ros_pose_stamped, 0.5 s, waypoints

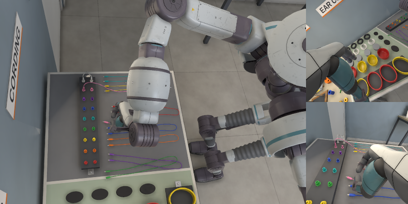R 724 1 32, 41 -9 -91, -21 -98 0, 0, tips 24 44 134, 27 73 136, 8 54 92. L 435 518 252, 0 0 -100, -100 0 0, 119, tips 21 14 152, 30 -130 154, 6 -130 154. Base. Camera 805 437 1068, -22 -44 -87, -98 11 19
right_pose: {position: {x: 0.7245, y: 0.0014, z: 0.0323}, orientation: {x: 0.971, y: -0.105, z: 0.214, w: 0.024}}
right_gripper: {position: 0.0000}
right_thumb: {thumb_x: 0.0242, thumb_y: 0.0437, thumb_z: 0.1337}
right_index: {index_x: 0.0273, index_y: 0.0727, index_z: 0.1360}
right_middle: {middle_x: 0.0080, middle_y: 0.0544, middle_z: 0.0925}
left_pose: {position: {x: 0.4351, y: 0.5183, z: 0.2522}, orientation: {x: 0.707, y: -0.707, z: 0.000, w: 0.000}}
left_gripper: {position: 0.1190}
left_thumb: {thumb_x: 0.0214, thumb_y: 0.0136, thumb_z: 0.1519}
left_index: {index_x: 0.0299, index_y: -0.1296, index_z: 0.1536}
left_middle: {middle_x: 0.0058, middle_y: -0.1301, middle_z: 0.1545}
base: {forward: 0.0000, left: 0.0000, turn_left: 0.000}

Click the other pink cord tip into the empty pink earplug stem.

right_pose: {position: {x: 0.7286, y: 0.0020, z: 0.0277}, orientation: {x: 0.969, y: -0.118, z: 0.216, w: 0.027}}
right_index: {index_x: 0.0263, index_y: 0.0737, index_z: 0.1350}
right_middle: {middle_x: 0.0080, middle_y: 0.0546, middle_z: 0.0919}
left_pose: {position: {x: 0.4351, y: 0.5178, z: 0.2524}, orientation: {x: 0.707, y: -0.707, z: 0.000, w: 0.000}}
base: {forward: 0.0000, left: -0.0001, turn_left: 0.000}
